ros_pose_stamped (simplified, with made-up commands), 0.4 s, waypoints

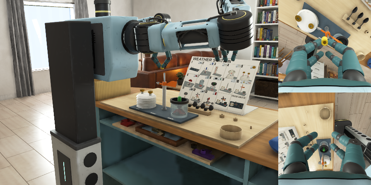R 384 -351 1188, -1 0 -100, -100 6 1, 34, tips 19 -25 131, 19 25 131, -19 24 131, -19 -25 131. L 410 9 1127, 0 1 -100, 51 -86 -1, 11, tips 19 14 131, 19 -14 131, -19 -10 130, -19 10 130. Base. Camera -542 -847 1292, 66 71 -23, 73 -68 -2
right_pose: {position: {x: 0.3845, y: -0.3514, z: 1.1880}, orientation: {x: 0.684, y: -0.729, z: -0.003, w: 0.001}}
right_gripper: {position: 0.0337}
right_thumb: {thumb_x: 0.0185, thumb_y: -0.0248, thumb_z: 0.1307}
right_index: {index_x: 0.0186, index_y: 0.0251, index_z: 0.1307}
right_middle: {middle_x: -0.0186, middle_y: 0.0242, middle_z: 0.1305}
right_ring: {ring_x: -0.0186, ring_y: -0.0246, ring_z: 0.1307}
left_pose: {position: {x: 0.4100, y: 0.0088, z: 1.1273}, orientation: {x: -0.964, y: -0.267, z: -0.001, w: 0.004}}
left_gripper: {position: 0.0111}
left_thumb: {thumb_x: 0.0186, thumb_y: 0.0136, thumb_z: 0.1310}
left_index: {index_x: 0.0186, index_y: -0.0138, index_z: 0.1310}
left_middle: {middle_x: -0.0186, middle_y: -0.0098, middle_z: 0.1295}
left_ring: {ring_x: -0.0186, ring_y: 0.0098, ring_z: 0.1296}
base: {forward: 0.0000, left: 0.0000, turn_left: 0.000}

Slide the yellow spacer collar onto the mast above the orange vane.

right_pose: {position: {x: 0.3845, y: -0.3505, z: 1.1882}, orientation: {x: 0.684, y: -0.729, z: -0.003, w: 0.001}}
right_gripper: {position: 0.0338}
right_thumb: {thumb_x: 0.0185, thumb_y: -0.0248, thumb_z: 0.1300}
right_index: {index_x: 0.0186, index_y: 0.0247, index_z: 0.1303}
right_middle: {middle_x: -0.0186, middle_y: 0.0245, middle_z: 0.1306}
right_ring: {ring_x: -0.0186, ring_y: -0.0244, ring_z: 0.1308}
left_pose: {position: {x: 0.3983, y: -0.0121, z: 1.1175}, orientation: {x: -0.965, y: -0.261, z: 0.001, w: 0.000}}
left_gripper: {position: 0.0000}
left_thumb: {thumb_x: 0.0185, thumb_y: 0.0077, thumb_z: 0.1289}
left_index: {index_x: 0.0186, index_y: -0.0042, index_z: 0.1272}
left_middle: {middle_x: -0.0186, middle_y: -0.0048, middle_z: 0.1275}
left_ring: {ring_x: -0.0186, ring_y: 0.0043, ring_z: 0.1275}
base: {forward: 0.0001, left: 0.0000, turn_left: 0.000}
